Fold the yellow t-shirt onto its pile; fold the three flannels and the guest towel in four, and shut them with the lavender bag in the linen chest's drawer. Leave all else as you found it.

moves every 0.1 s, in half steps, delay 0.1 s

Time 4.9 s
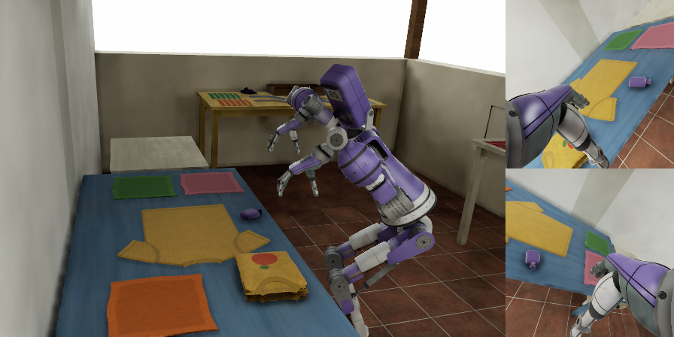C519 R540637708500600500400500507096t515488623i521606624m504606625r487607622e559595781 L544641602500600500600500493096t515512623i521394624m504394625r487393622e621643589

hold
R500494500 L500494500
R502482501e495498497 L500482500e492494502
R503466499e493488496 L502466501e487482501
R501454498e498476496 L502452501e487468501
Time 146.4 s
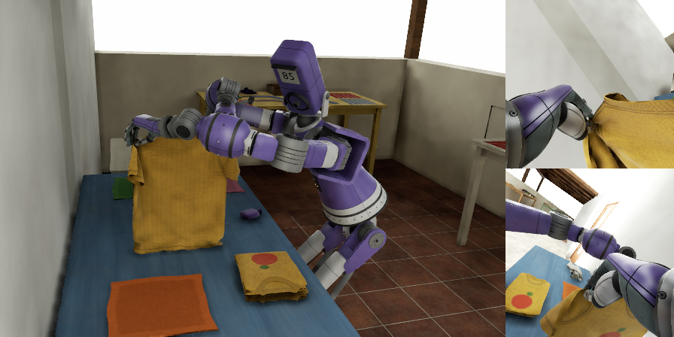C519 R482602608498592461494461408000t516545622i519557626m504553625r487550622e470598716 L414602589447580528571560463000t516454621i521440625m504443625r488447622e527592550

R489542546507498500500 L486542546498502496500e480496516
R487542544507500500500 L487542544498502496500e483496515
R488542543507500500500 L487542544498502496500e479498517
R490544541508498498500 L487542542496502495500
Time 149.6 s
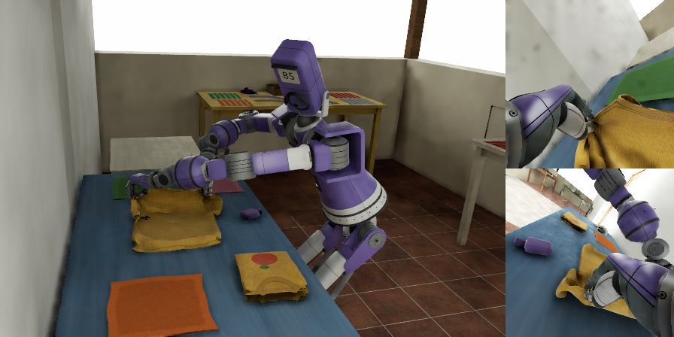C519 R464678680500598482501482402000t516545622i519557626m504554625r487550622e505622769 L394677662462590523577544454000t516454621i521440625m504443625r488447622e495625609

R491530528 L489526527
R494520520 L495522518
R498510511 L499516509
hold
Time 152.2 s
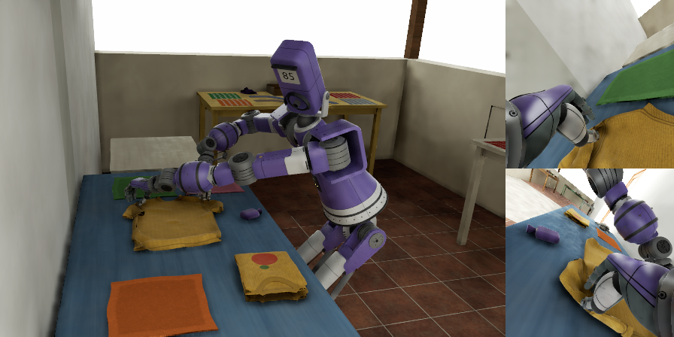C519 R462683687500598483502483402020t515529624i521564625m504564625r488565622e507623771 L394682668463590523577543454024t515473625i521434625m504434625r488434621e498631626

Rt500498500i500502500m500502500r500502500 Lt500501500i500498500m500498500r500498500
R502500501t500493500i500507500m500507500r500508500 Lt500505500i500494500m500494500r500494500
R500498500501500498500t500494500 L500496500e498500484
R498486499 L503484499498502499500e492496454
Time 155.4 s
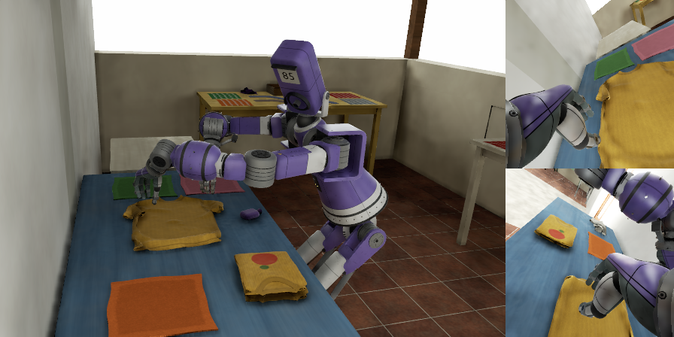C519 R470651631500600500492500400036t515521625i521572625m504572625r488573622e473618727 L421651602495600507564508424036t515478625i521428625m504427625r488427622e509609565

R504506493500510500500 L498506496500490500500
R505512489500514500500 L496512492500484500500
R506516484500516500500e496498488 L494514491500478500500
R508518481500520500500 L492518490498474499500
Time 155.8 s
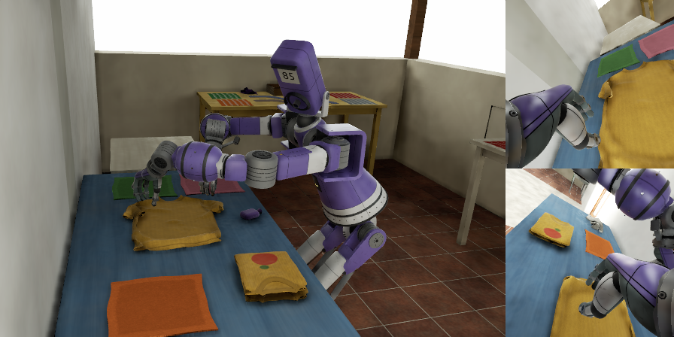C519 R471653629501600500484500401036t515521625i521572625m504572625r488573622e472619726 L420653601494600506570508429036t515478625i521428625m504427625r488427622e509609564

R509516479499522502500 L493518488498472499500
R509518479499522502500 L493518488500470500500
R509520479500522500500 L493520488500470500500
R507520478500524500500 L492520487498470499500
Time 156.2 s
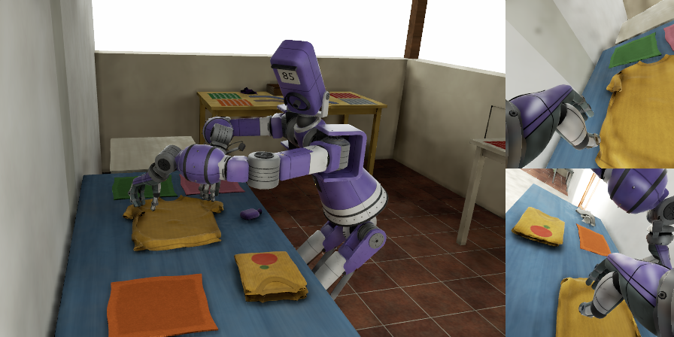C519 R473657624500600500467500406036t515521625i521572625m504572625r488573622e471620721 L419657598494600504585507448036t515478625i521428625m504427625r488427622e512609561

R507518478500524500500 L492520487498470499500e504486498
R509518479500522500500 L493520488500470500500
R509520479500522500500 L493518488500472500500
R509520479500522500500 L492520487499470497500
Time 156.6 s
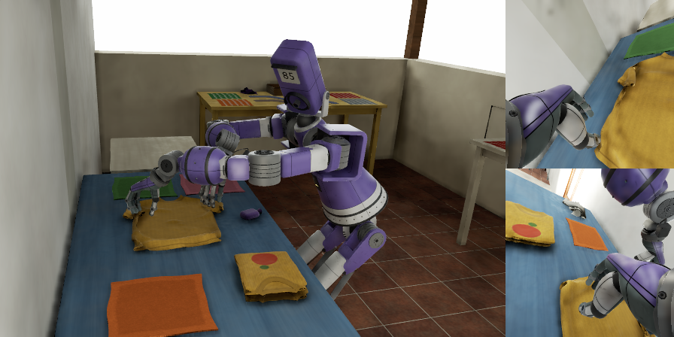C519 R474661620500600500453500412036t515521625i521572625m504572625r488573622e471622716 L417661596494600502594507465036t515478625i521428625m504427625r488427622e512607561

R507518478499522502500 L491518489498470499500
R507520478500522500500 L493518488500470500500
R509520479500524500500 L493520488500472500500
R509518479500524500500 L492520487498472499500
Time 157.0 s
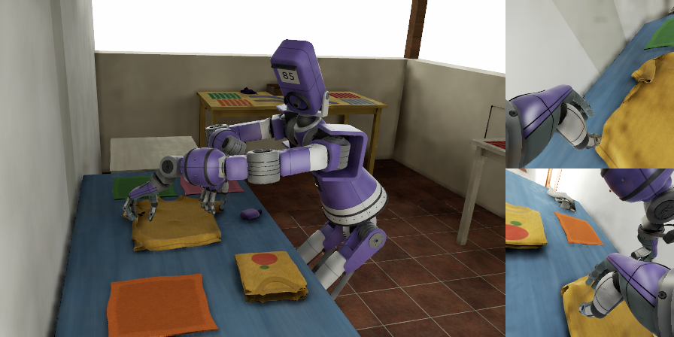C519 R476665616500600500439500421036t515521625i521572625m504572625r488573622e471625709 L416665593494600501599506486036t515478625i521428625m504427625r488427622e511606562

R509520479500522500500 L492520487499470497500
R509520479502522501500 L492518487501470498500e491496513
R509518479502522501500 L494518487500472500500
R508516481499520502500e505506463 L492516490500474500500
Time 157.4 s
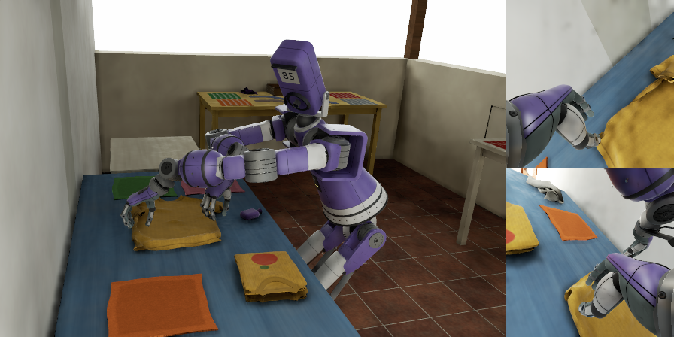C519 R478670611500600500425500434036t515521625i521572625m504572625r488573622e472629698 L414669590495600500599504510036t515478625i521428625m504427625r488427622e509606565

R507514483499518502500 L494516491498476499500
R504512486500514500500 L496514492498480499500
R504510491500510500500 L496510495500486500500
R501506496500506500500
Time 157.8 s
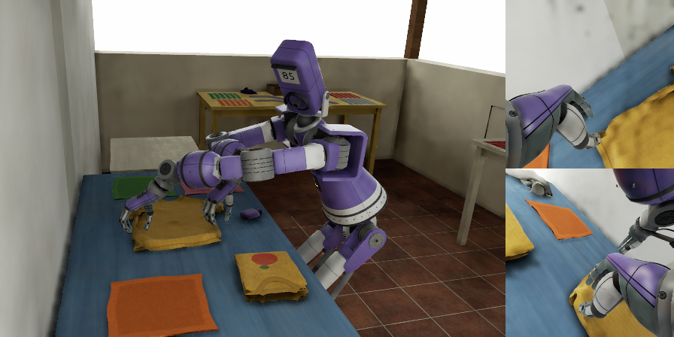C519 R479672608500600500418500442036t515521625i521572625m504572625r488573622e473631693 L413672589496600499597504524036t515478625i521428625m504427625r488427622e507607568

L500502500500498500500
hold
hold
R501512498499508502500m500501500 L501512498501500498500t500501500
R502524497499516502500 L501522496
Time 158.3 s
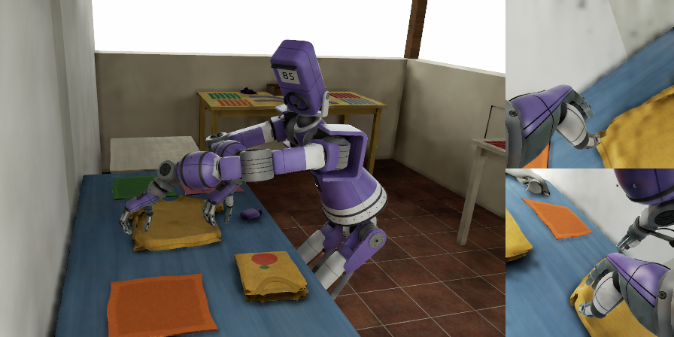C519 R479673607500600500417500444036t515521625i521572625m504572625r488573622e473631692 L413673589496600499597504525036t515478625i521428625m504427625r488427622e507608568

R503530495499520502500 L501530496499500497500
R502530497498520503500 L501530496499500497500
R502528497498520503500 L501530496501500496500
R502530497499520504500 L501528496
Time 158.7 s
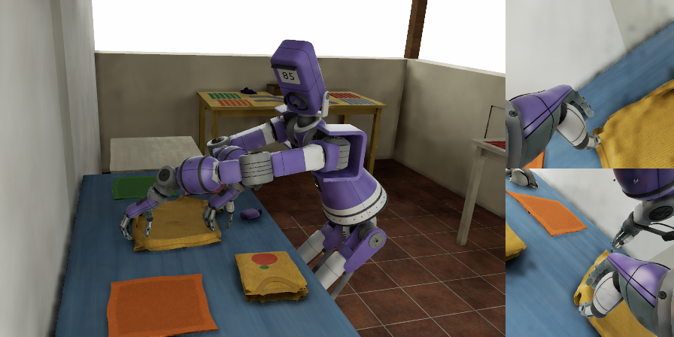C519 R479678607498600499411498454036t515521625i521572625m504573625r488573622e475635690 L413678588498600499597502525036t515479625i521428625m504427625r488427622e506611569

R503528495499520504500 L501530496501500498500
R502526497499518504500 L501526496501500498500
R501518498 L502518497
hold
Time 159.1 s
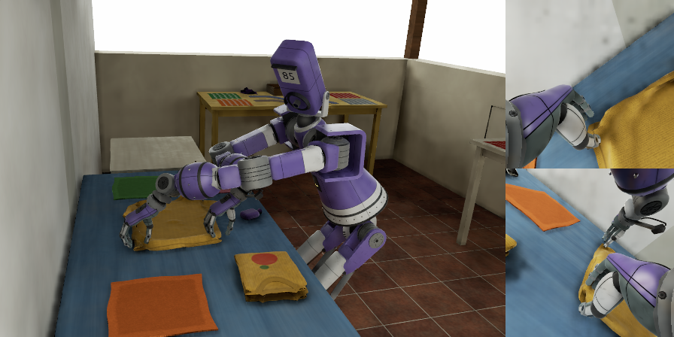C519 R480684606495600499405495469036t515521625i521572625m504573625r488573622e478640685 L413684587500600500597500525036t515479625i521428625m504427625r488427622e506615570

hold
hold
R500502500 L500502500
R500504500 L500504500
R500506500 L500506500
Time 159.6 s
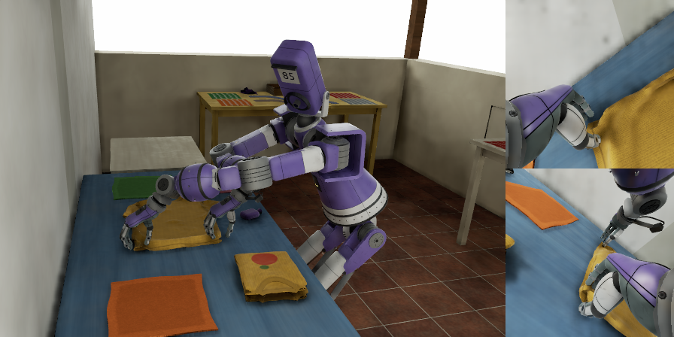C519 R480685606495600499405494469036t515521625i521572625m504573625r488573622e478640685 L413685587500600500597500525036t515479625i521428625m504427625r488427622e506615570

R500506500 L500508500
R500506500 L499508502
R500506500 L499506502
R500506500 L500506500
